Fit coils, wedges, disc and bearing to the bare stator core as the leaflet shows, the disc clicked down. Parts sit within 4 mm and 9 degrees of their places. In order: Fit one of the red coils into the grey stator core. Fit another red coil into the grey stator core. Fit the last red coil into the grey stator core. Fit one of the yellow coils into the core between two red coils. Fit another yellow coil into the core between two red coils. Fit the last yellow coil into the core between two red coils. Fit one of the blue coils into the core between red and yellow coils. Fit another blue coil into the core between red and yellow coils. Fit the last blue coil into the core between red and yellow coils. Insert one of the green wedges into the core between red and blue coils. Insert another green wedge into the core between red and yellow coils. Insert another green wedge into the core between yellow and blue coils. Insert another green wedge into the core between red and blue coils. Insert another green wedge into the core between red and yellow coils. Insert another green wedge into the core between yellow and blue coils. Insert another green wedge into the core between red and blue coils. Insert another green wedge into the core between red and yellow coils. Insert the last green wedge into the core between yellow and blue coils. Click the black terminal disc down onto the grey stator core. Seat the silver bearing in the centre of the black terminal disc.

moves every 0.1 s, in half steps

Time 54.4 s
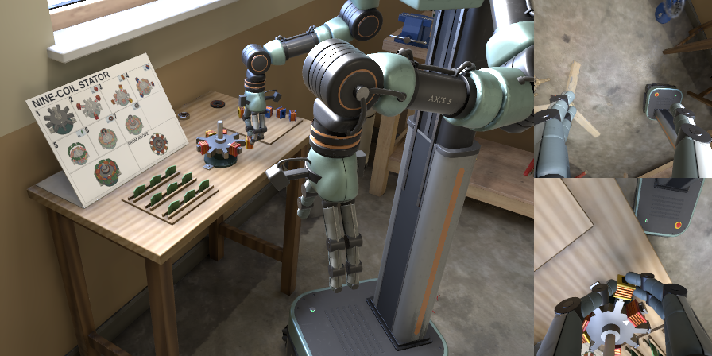C533 R494690600498600495545496411015t500484645i512511644m488521647e568607625 L522614390500600500471500596126t500575645i512426647m488426647e592571424

R492498499m500489496
R490500499
R490500501
R490500501
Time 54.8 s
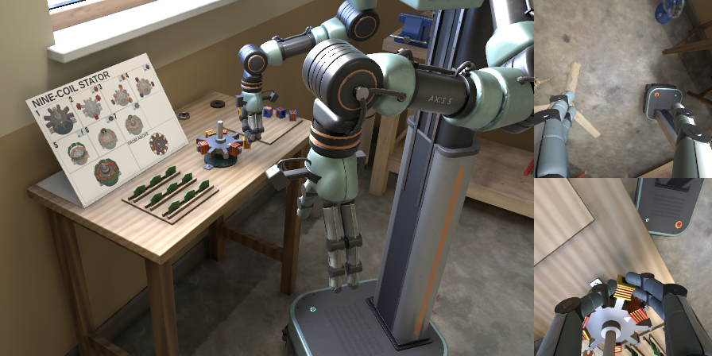C533 R492690600498600495546496411015t500484645i512511644m488521646e566607624 L522614390500600500471500596126t500575645i512426647m488426647e592571424

R490500501
R490500501
R490498499
R490498499
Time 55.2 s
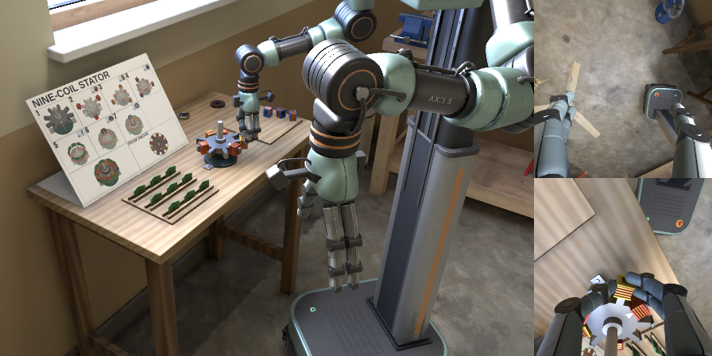C533 R490690600498600495546496411015t500484645i512511644m488521646e564608624 L522614390500600500471500596126t500575645i512426647m488426647e592571424

hold
R498500502
hold
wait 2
Rt500503499m500494498
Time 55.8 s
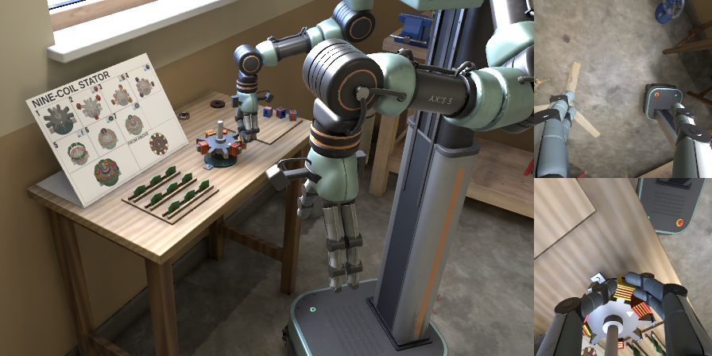C533 R489690600498600495546496411015t500484645i512511644m488521646e563608623 L522614390500600500471500596126t500575645i512426647m488426647e592571424

Rt500499500m500499500
Rt500498500i500502500m500501500
Rt500497500i500503500m500503500
Ri500503500
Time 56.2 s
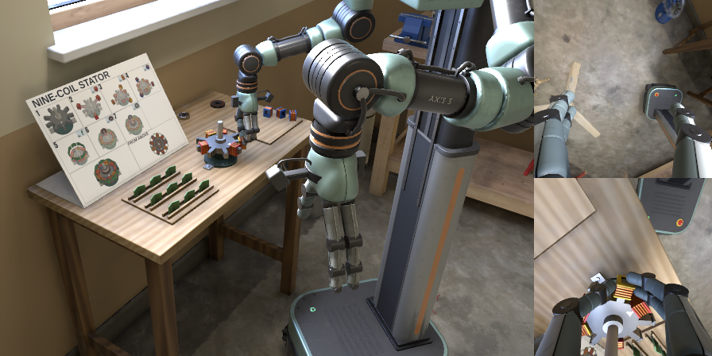C533 R489690600498600495546496411020t500481645i512514644m488523647e563608623 L522614390500600500471500596126t500575645i512426647m488426647e592571424

hold
Rt500498500i500504501m500499500
Rt500497500i500506502m500498500
R504498502i500506502
R512498503
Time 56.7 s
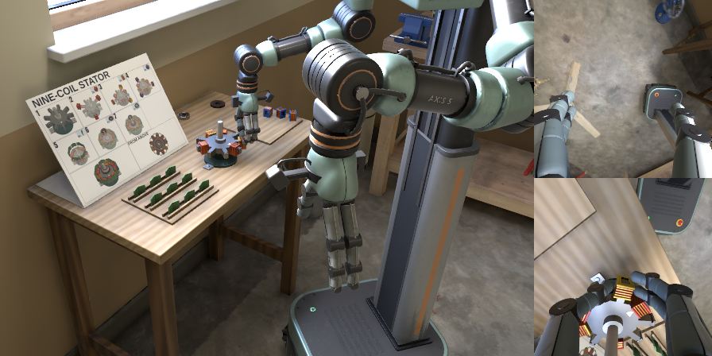C533 R489690600498600495546496411025t500478645i512519646m488522647e563608624 L522614390500600500471500596126t500575645i512426647m488426647e592571424

R518498505
R524500506
R520500504502498500500t500504501i500496501m500495500
R512498499506494498500
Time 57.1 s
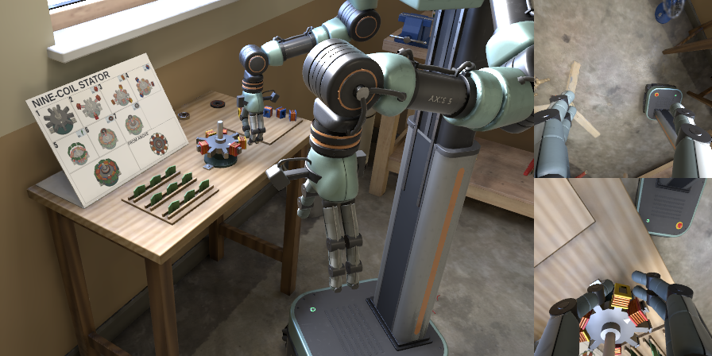C533 R493690600498600496546497411023t500479645i512519647m488520647e567607624 L522614390500600500471500596126t500575645i512426647m488426647e592571424

R504498496508494499500m500495500
R500500496506496498500t500501500i500498500m500499500
R498500500504496498500t500505498i500496498m500496499
R496498502t500503500i500498500m500498500
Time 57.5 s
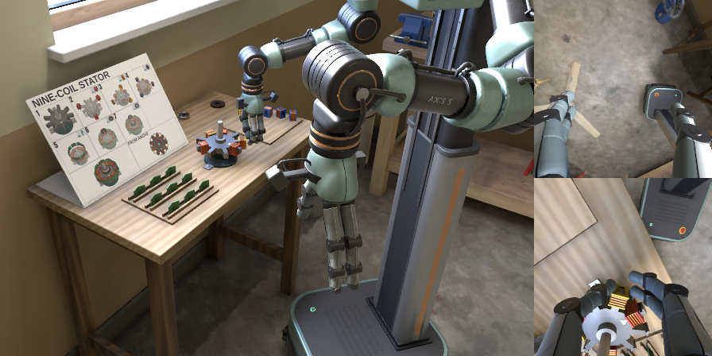C533 R493690599500600500550500413015t500483645i512515646m488516646e566608621 L522614390500600500471500596126t500575645i512426647m488426647e592571424

R492498501t500504499i500497499m500498499
R484500499t500505498i500495499m500496499
R480500498t500499500i500501500m500499500
R486500499t500498501m500500501
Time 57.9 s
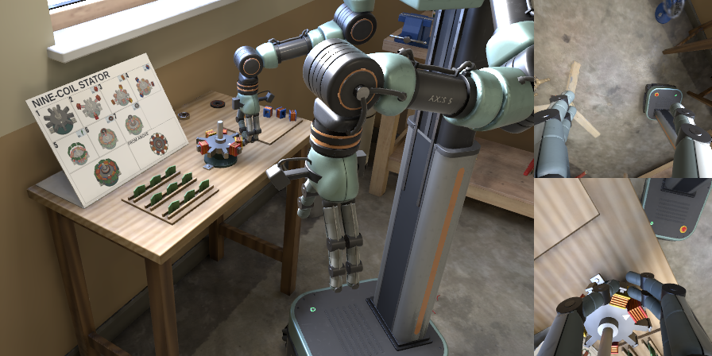C533 R490690599500600500550500413009t500487644i512512646m488514646e564608620 L522614390500600500471500596126t500575645i512426647m488426647e592571424

R492498501i500503501
hold
hold
hold
hold
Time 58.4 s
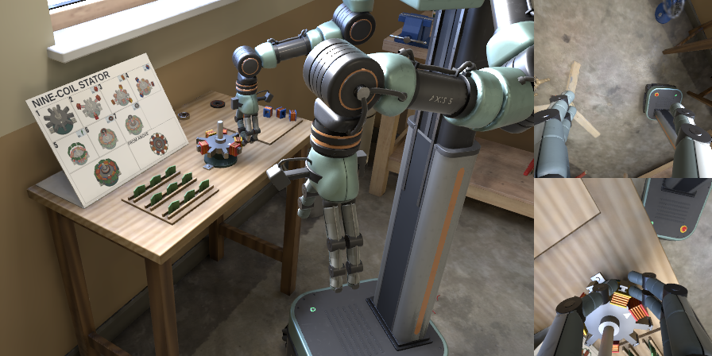C533 R489690599500600500550500413014t500484645i512515647m488515647e563609620 L522614390500600500471500596126t500575645i512426647m488426647e592571424

R502500502
R508498505t500495501i500504500m500504500
R520498522500506502500t500488500i500509500m500510499
R533500545500510500500t500490500m500510500
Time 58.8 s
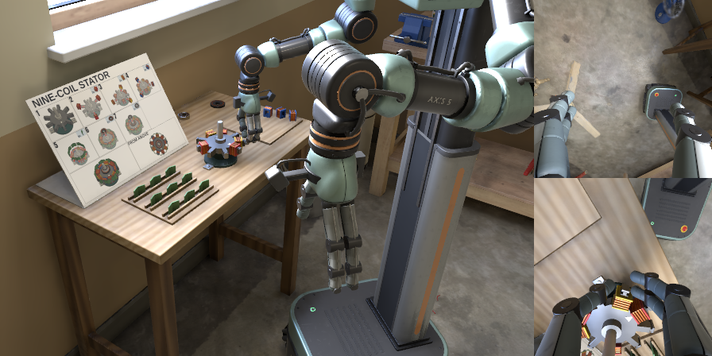C533 R492690602499600500547501412026t500477646i512520647m488520646e564608622 L522614390500600501471500596126t500575645i512426647m488426647e592571424

R526500580498518500500t500494500m500506500
R509500609498524500500t500499500
R492498630500530500500t500501500
R479500633500532500500
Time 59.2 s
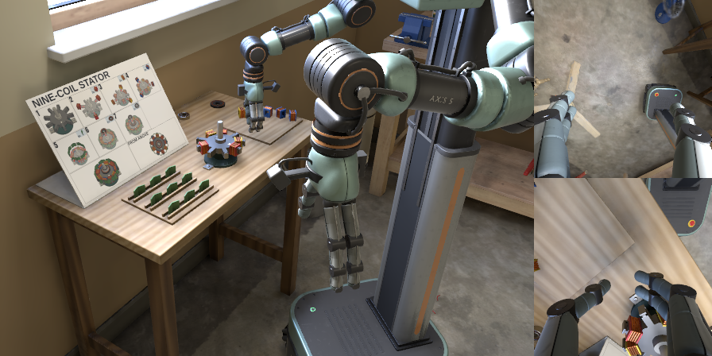C533 R493690624499600500531500405032t500474646i512524647m488524647e565602640 L522614390500600500471500596126t500575645i512426647m488426647e592571424

R470500630500532500500
R465498632500532500500
R464496626500532500500
R464498626500532500500
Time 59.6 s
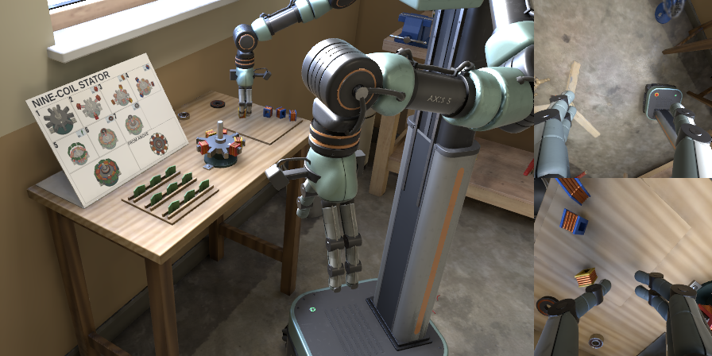C533 R485690651500600500508500400032t500475646i512524647m488524647e556593655 L522614390500600500471500596126t500575645i512426647m488426647e592571424

R470500598500524502500
R480500571500516502500
R491500541502510500500
hold
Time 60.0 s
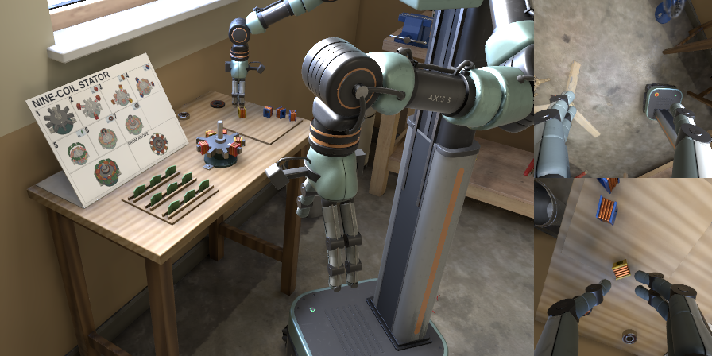C533 R481690664500600500497500400032t500475646i512524647m488524647e549589659 L522614390500600500471500596126t500575645i512426647m488426647e592571424

hold
hold
hold
hold
hold
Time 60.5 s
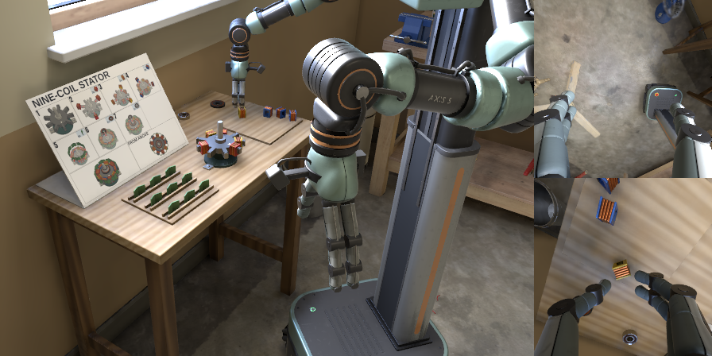C533 R482690663500600501497501400032t500475646i512524647m488524647e549590658 L522614390500600500471500596126t500575645i512426647m488426647e592571424

hold
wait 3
R502506500
R502514500498502500500
R502526502
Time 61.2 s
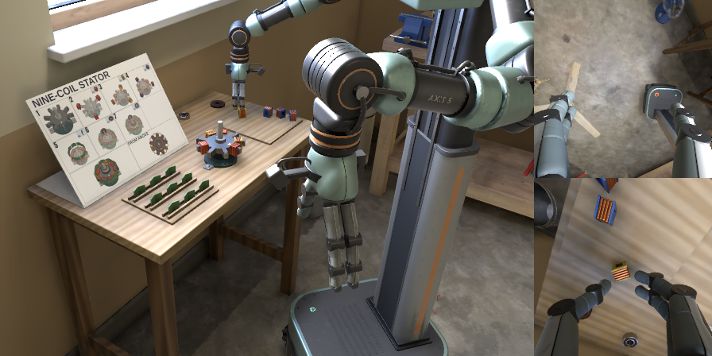C533 R482692663500600500496500400032t500475646i512524647m488524647e549591657 L522614390500600500471500596126t500575645i512426647m488426647e592571424

R502532502t500505500i500496500m500496500
R502526500t500506500i500495500m500495500
R502512500t500506500i500495500m500495500
R502504502t500506500i500495500m500495500
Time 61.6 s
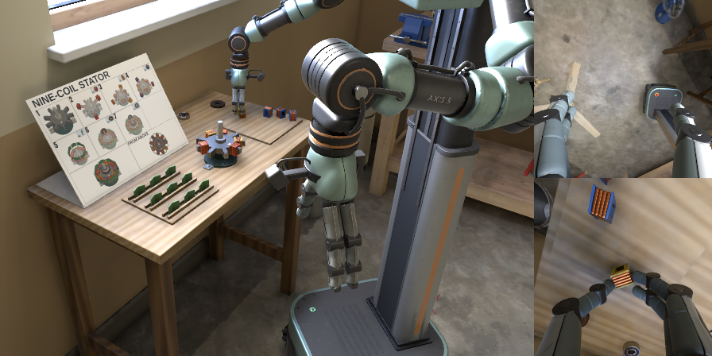C533 R482697663500600500496500400022t500480646i512520647m488520647e546593654 L522614390500600500471500596126t500575645i512426647m488426647e592571424

Rt500501500i500495500m500495500
Rt500502499i500498499m500499499
Rt500505498i500496498m500498499
R497492492500498500500t500509496i500494497m500497498
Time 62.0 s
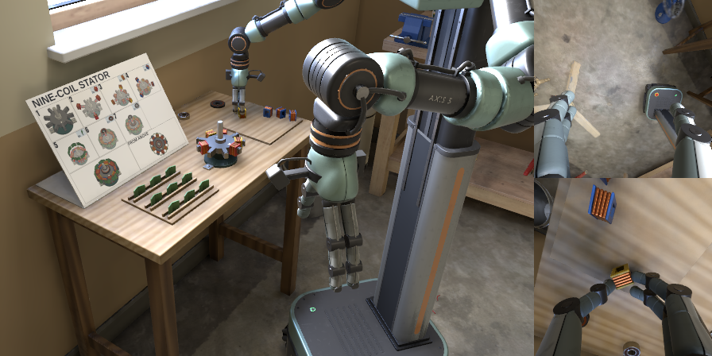C533 R482697663500600500496500400019t500482646i512520647m488516646e546593653 L522614390500600500471500596126t500575645i512426647m488426647e592571424

R488476479500494500500t500510496i500492497m500495498
R468444449498484500500
R448418422498476500500t500507498i500490497
R432410398498468500500m500499500
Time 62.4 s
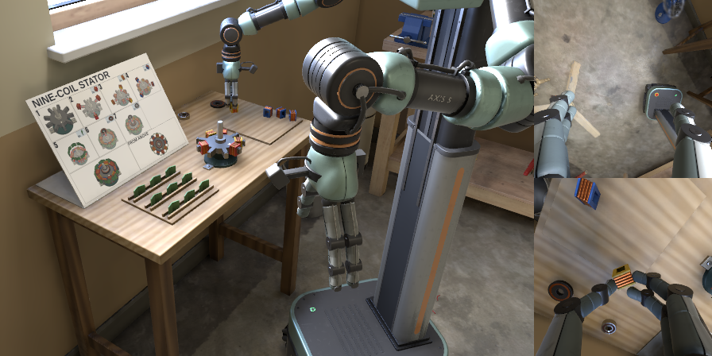C533 R474685651500600499509499400015t500484645i512520647m488512644e546592654 L522614390500600500471500596126t500575645i512426647m488426647e592571424

R427420388498466498500
R435450384498466498500
R443474379498464498500
R460492374498464498500
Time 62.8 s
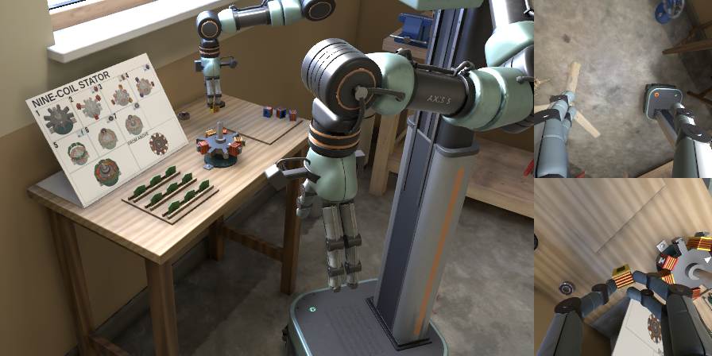C533 R460676627502600498534498406015t500484645i512520647m488512644e538598641 L521614390500600500471500596126t500575645i512426647m488426647e592571424

R470496373498464498500
R482498370500464498500
R491498367500464500500
R504500368500464500500
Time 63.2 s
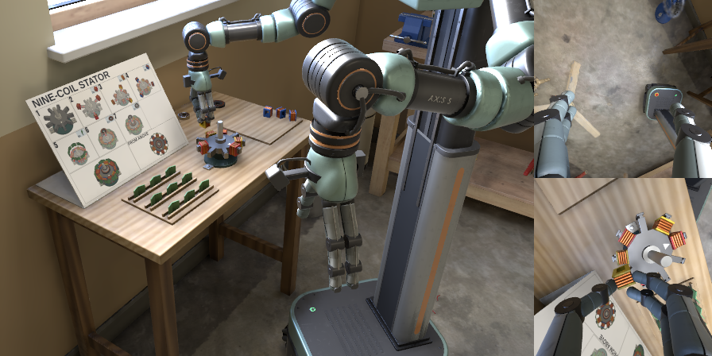C533 R457676600503600499557497418015t500484645i512520647m488512644e532604620 L522614390500600500471500596126t500575645i512426647m488426647e592571424

R515504367498464498500
R518518375498468498500
R516536395500474498500
R512552427500480500500
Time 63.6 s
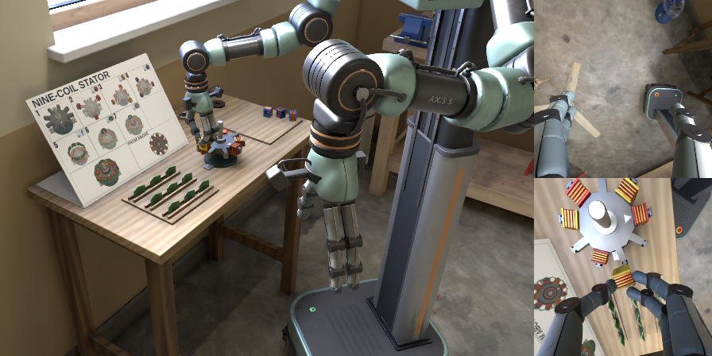C533 R459680577505600499572496431015t500484645i512520647m488512644e531605600 L522614390500600500471500596126t500575645i512426647m488426647e592571424

R507556462
R505546490498496500500
R502526502
R503510510
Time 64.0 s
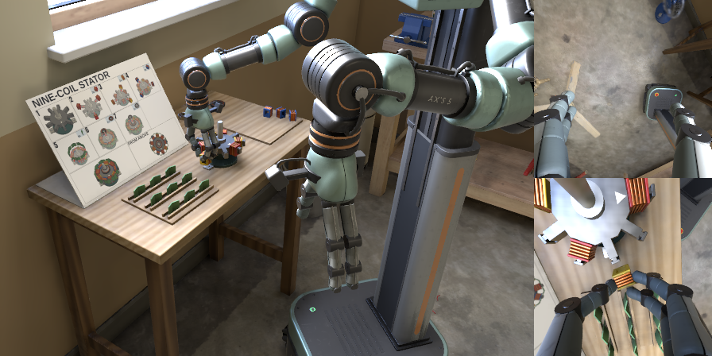C533 R460690572506600499575495435015t500484645i512520647m488512644e528603595 L522614390500600500471500596126t500575645i512426647m488426647e592571424

R505500512
R505498510
R504498506
R502498504
hold
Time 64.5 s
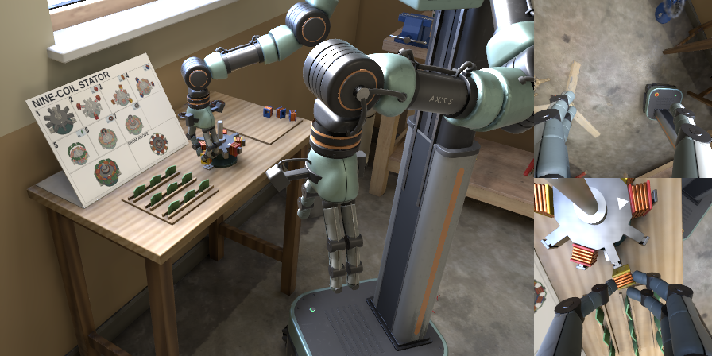C533 R461690574505600499575495434015t500484645i512520647m488512644e529603597 L522614390500600500471500596126t500575645i512426647m488426647e592571424

hold
Ri500489497
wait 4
R502498504
hold
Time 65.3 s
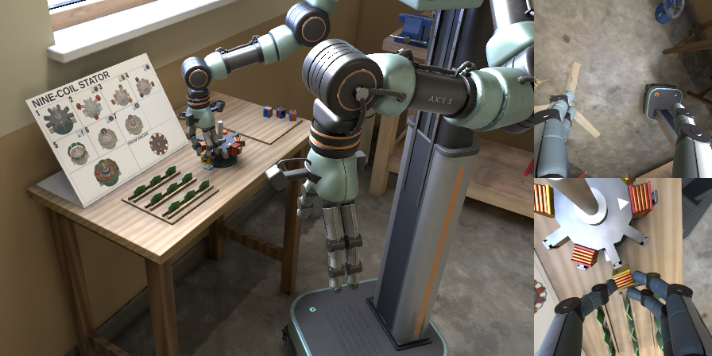C533 R461690574505600499575495434015t500484645i512520647m488512644e529603597 L522614390500600500471500596126t500575645i512426647m488426647e592571424

hold
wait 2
R502498504502500500500
R501498508
R503498510502502500500
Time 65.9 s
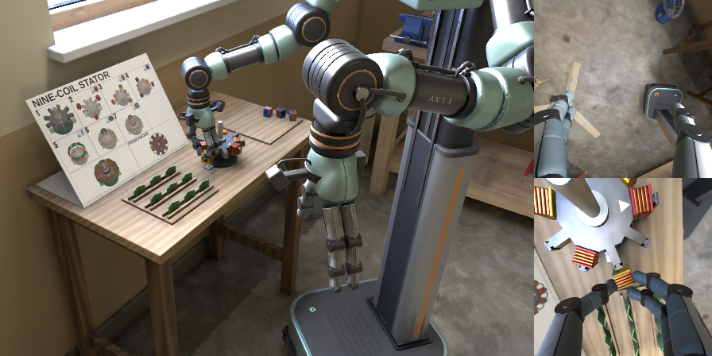C533 R461690574505600500575496434015t500484645i512520647m488512644e529603597 L522614390500600500471500596126t500575645i512426647m488426647e592571424

R505498512
R505498512
R505498512
R505500512
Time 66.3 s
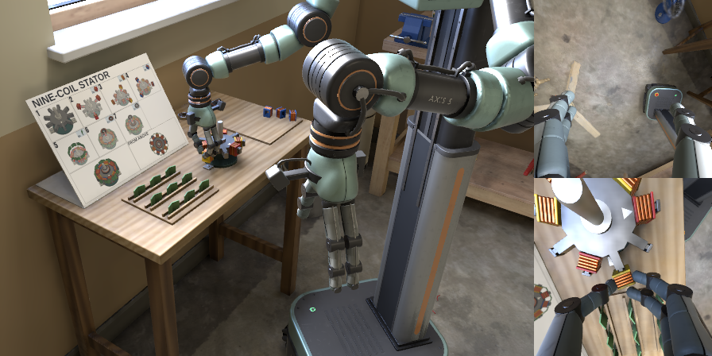C533 R461690576505600500575496434015t500484645i512520647m488512644e530604598 L522614390500600500471500596126t500575645i512426647m488426647e592571424

R507500513t500506498i500488496
R507500513
R505498512
R503498510
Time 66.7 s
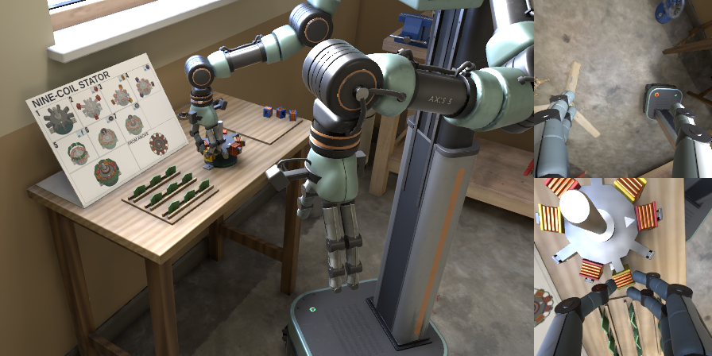C533 R462690578505600500575496434015t500483645i512520647m488512644e532605600 L522614390500600500471500596126t500575645i512426647m488426647e592571424

R503498508
hold
hold
hold
Rt500503499i500494498
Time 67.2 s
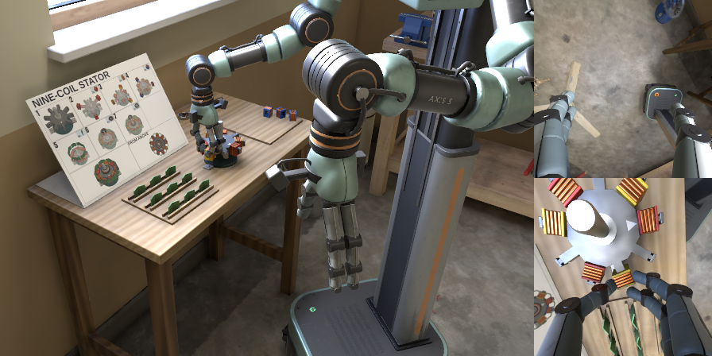C533 R463690579505600500575496434016t500483645i512520647m488512644e532605600 L522614390500600500471500596126t500575645i512426647m488426647e592571424

Rt500499500i500499500
Rt500498500i500502500m500502500
Rt500497500i500503500m500503500
Ri500503500m500504500
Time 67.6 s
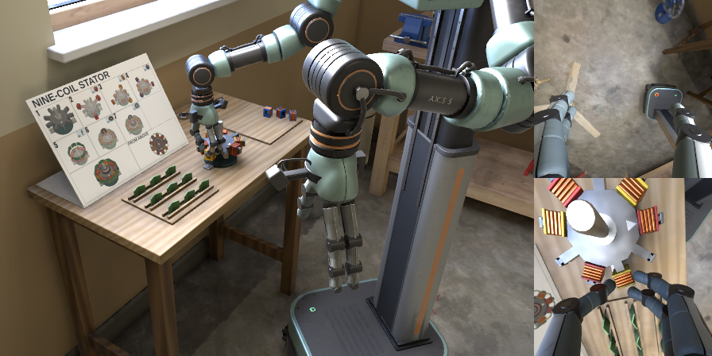C533 R463690579505600500575496434019t500481645i512522647m488513644e532605600 L522614390500600500471500596126t500575645i512426647m488426647e592571424

Rt500498500
Rt500498500i500499500m500503501
hold
R500500500
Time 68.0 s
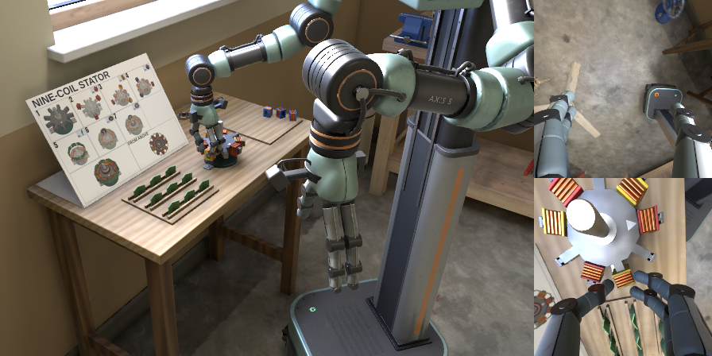C533 R463690579505600500575496434024t500479645i512523647m488517645e532605600 L522614390500600500471500596126t500575645i512426647m488426647e592571424

R498500494m500501500
R495498486
R493498481
R495498484500502502500t500504500i500494499m500498501
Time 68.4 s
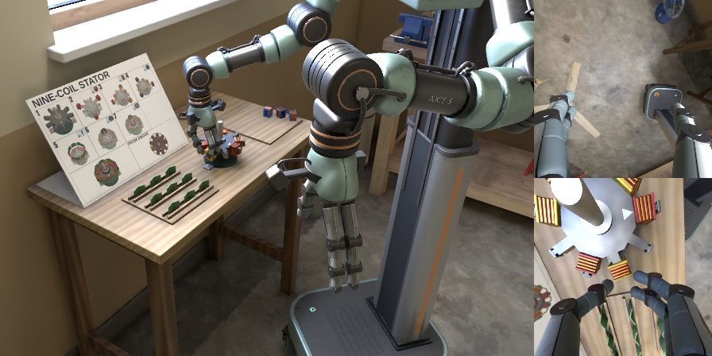C533 R461690576505600500575496434024t500479645i512522647m488517645e530604598 L522614390500600500471500596126t500575645i512426647m488426647e592571424

R503498492500504506500i500494500m500499502
R504498498499506508500t500504500m500498501
R506500502500504506500t500501500i500499500m500501500
R504498504500502504500t500504499i500497499m500497499
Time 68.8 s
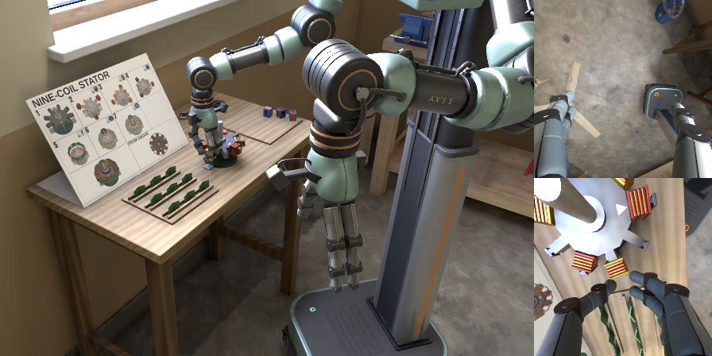C533 R462690575501600500573499431017t500483645i512517647m488516646e533605597 L522614390500600500471500596126t500575645i512426647m488426647e592571424

R506498506t500502500i500498500m500499500
R505498512t500502499i500497499m500498500
R509500519t500505498i500495498m500496499
R508500521t500508497i500493498m500493498
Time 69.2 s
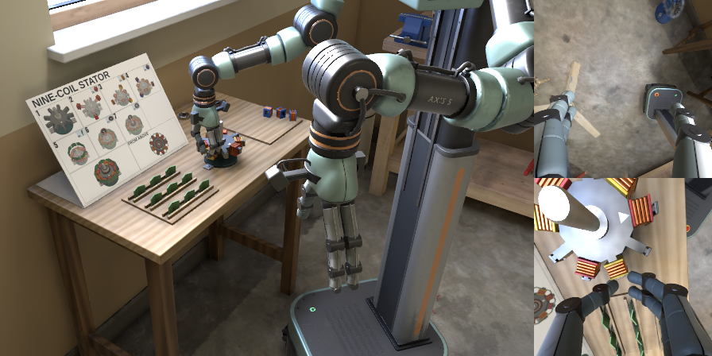C533 R462690577501600500573500431012t500485644i512514646m488514646e534606599 L522614390500600500471500596126t500575645i512426647m488426647e592571424

R509498517t500505499i500495499m500495499
R505498512t500500501i500499500m500499500
Rt500495502i500502501m500504501
hold
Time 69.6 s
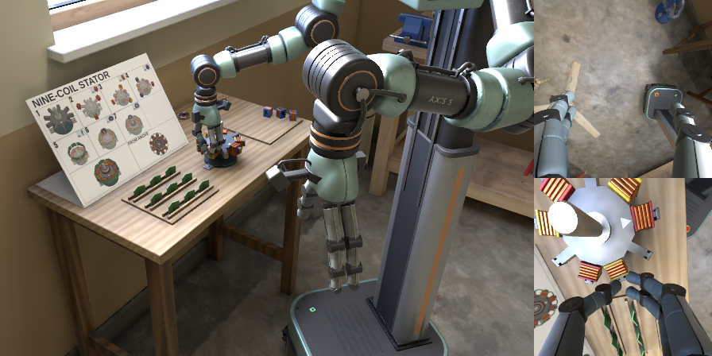C533 R463690578500600500573500431006t500488644i512512646m488512645e536606600 L522614390500600500471500596126t500575645i512426647m488426647e592571424

Rm500503501
hold
R504500506t500498501
R502500502
R502492500
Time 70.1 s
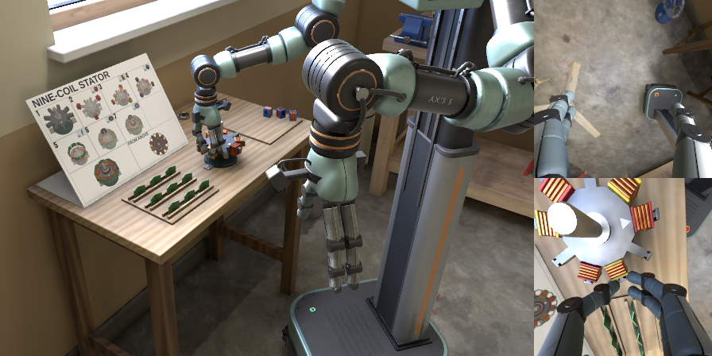C533 R463690578501600500573500431010t500487644i512513646m488514646e536606600 L522614390500600500471500596126t500575645i512426647m488426647e592571424

R506478500i500501500
R534470505
R581470510t500498501m500501501
R618480529t500489501i500509501m500509501
